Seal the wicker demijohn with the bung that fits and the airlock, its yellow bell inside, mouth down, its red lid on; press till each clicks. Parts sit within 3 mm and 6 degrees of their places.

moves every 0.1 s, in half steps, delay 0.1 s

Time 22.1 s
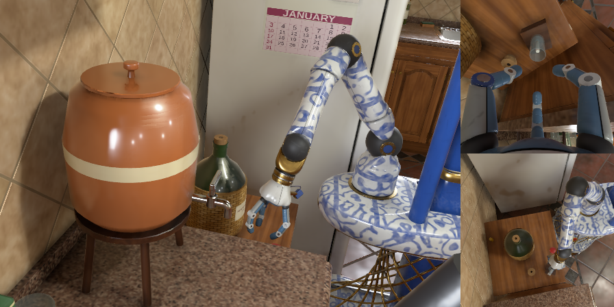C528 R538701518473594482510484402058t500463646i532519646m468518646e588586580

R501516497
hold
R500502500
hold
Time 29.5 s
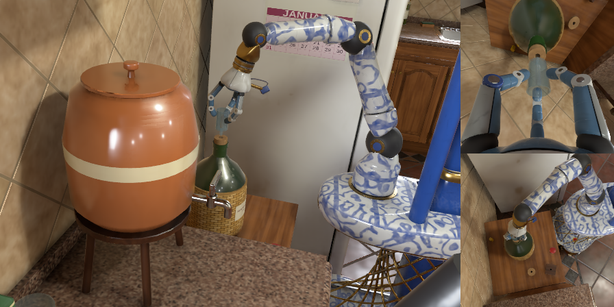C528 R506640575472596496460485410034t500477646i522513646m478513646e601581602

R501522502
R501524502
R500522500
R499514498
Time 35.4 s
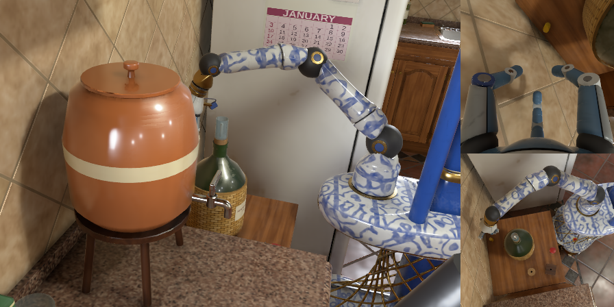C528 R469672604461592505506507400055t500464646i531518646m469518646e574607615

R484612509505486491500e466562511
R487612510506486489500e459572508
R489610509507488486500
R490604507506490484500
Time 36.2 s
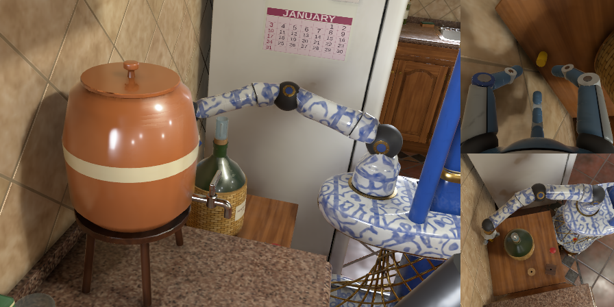C528 R465716608478597505525510404055t500464646i531518646m469518646e558636612

hold
hold
R500498500
hold
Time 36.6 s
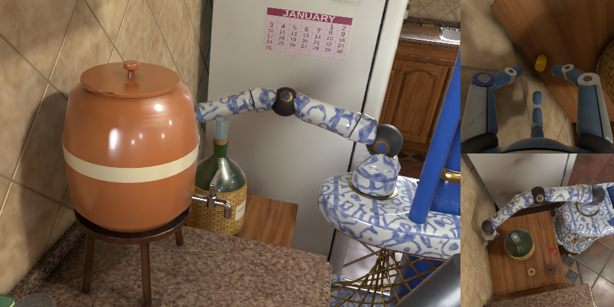C528 R465719608479598505527510404055t500464646i531518646m469518646e557639611

hold
R498514501t500501500
R497528499t500505499i494496499m506496499
R497542497t500502500i499499500m501499500
R497548497t500503499i496498499m504498499
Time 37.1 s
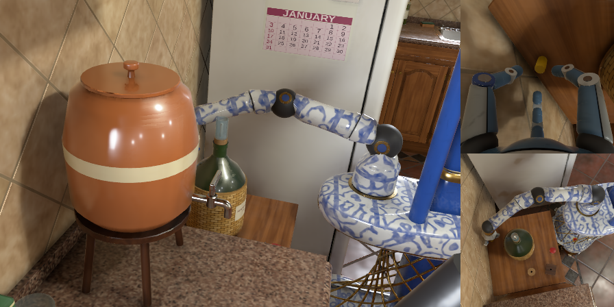C528 R464722608479598505526510404053t500466646i530517646m470517646e556641611

R497544499t500510497i488493496m512493496
R500532500t500501500i499499500m502499500
R501516502t500506499i492495498m508495498
R500504500t500495503i506504503m494503503
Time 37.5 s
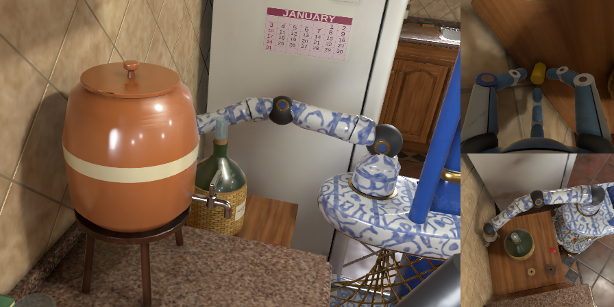C528 R464731608480598505527510404035t500473644i522512644m478512644e555647610

R500500500t500497502m495503502
hold
hold
hold
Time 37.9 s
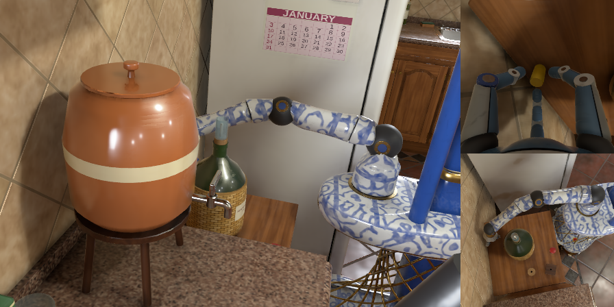C528 R464732608479598505527510404046t500469647i527515647m474515647e555647610

Rt500506500i496497500m504498500
hold
Rt500506500i495497500m504497500
Rt500506500i495497500m504497500
Rt500506500i495497500m504497500
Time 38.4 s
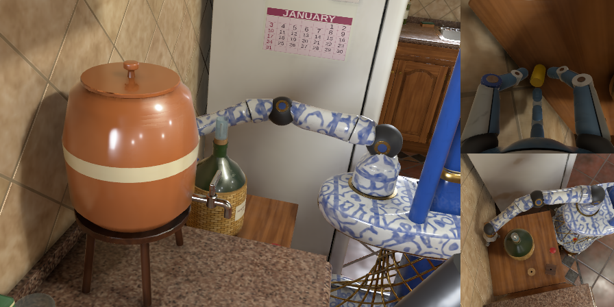C528 R464731608479598505527510404037t500474647i524513647m476514647e555647610

Rt500506500i495497500m505498500
Rt500506500i495497500m505498500
Rt500506500i495497500m505498500
Rt500506500i495497500m504497500
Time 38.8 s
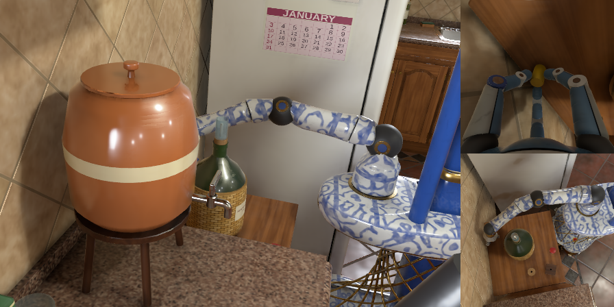C528 R464731608479598505527510404025t500482647i518510647m481511647e555647610

Rt500502499i498499499m501499499
Rt500504497i494497497m505497497
Rt500507496i490495495m510494495
Rt500509495i488493493m512493494
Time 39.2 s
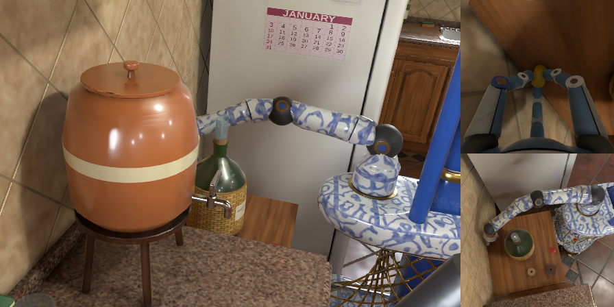C528 R464731608479598505527510404021t500484647i516509647m483510647e555647610

Rt500508496
R500490500i489494494
R500476500
R502454499
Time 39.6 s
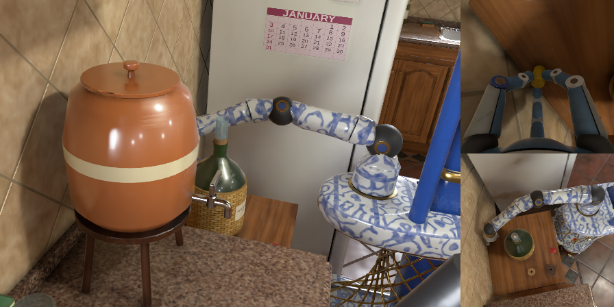C528 R464731608479598505527510404018t500485646i515508646m484510646e555647610

R504430498501502502500
R505410498501502506500
R508400494499502512500e530424528
R512396492498504514500
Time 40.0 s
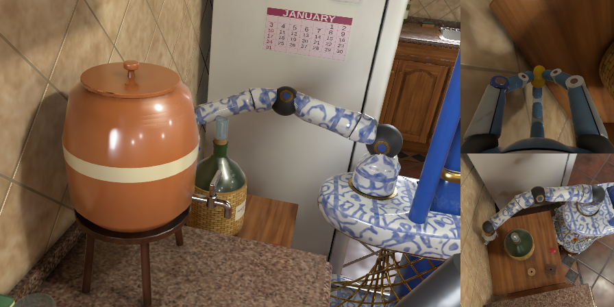C528 R464717607477597506525512404018t500485646i515508646m484510646e558636612

R514394492498504514500
R517394488498504514500
R517394488497504512500
R517396488495504509500
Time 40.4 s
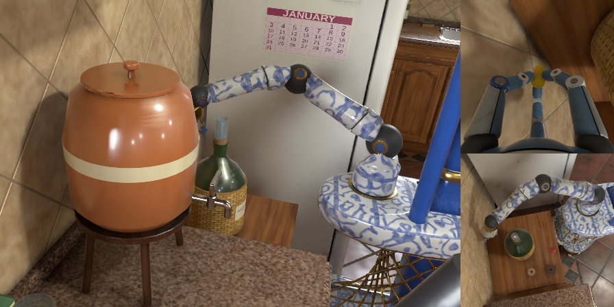C528 R467695605466594505521513403018t500485646i515508646m484510646e566618616

R516396486496504506500
R518396487497504503500
R519396485496504502500e525464493
R519396485
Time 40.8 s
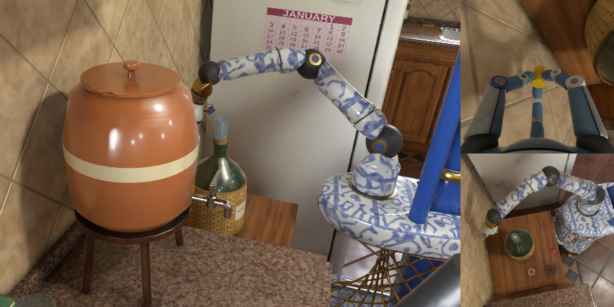C528 R470672603461592505517512402018t500485646i515508646m484510646e574606615

R518396487497504499500
R521396484497504497500
R523400483497504497500
R527402477497504497500
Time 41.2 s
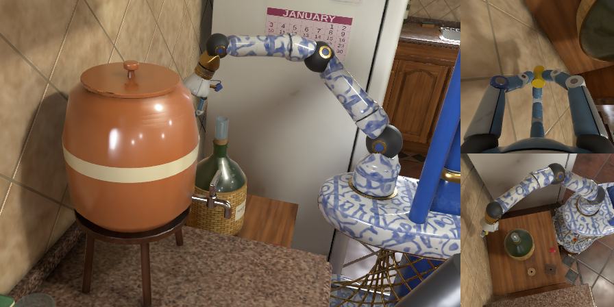C528 R474650600461592504514510401018t500485646i515508646m484510646e579600611

R535404471498506495500
R547414463498506492500
R558428454501506488500
R568444447502506486500
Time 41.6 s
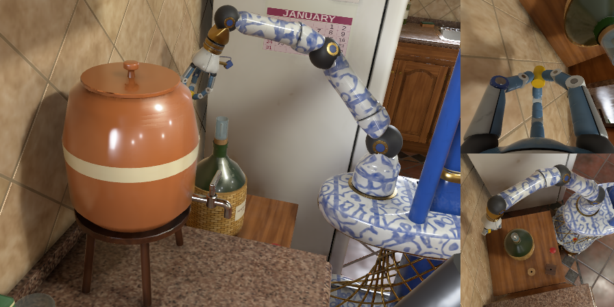C528 R482630593464593504510508401018t500485646i515508646m484510646e581594605

R576464439503508483500
R577486438502506481500
R574504440504506480500e524480485
R558518454504504485500e518486492
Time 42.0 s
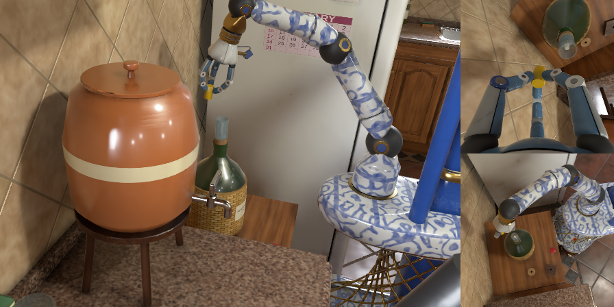C528 R497621581474596507506509401018t500485646i515508646m484510646e587588598

R533528472502502490500e513492499
R515526489t500507497i488495494m511494495
hold
hold
